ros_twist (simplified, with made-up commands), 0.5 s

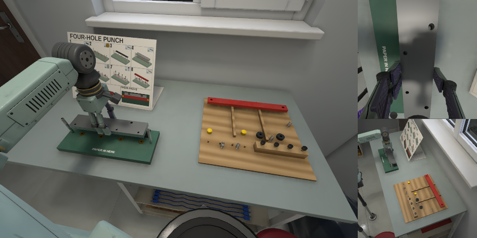R 456 428 82, 0 0 -100, 96 28 0, 57. Base. Camera 228 35 505, 62 30 -73, 43 -90 0

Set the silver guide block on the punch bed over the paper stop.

twist: {linear: {x: -0.001, y: -0.001, z: -0.024}, angular: {x: 0.00, y: 0.00, z: 0.00}}
gripper: {position: 0.046}
cmd_vel: {linear: {x: 0.000, y: 0.000}, angular: {z: 0.000}}
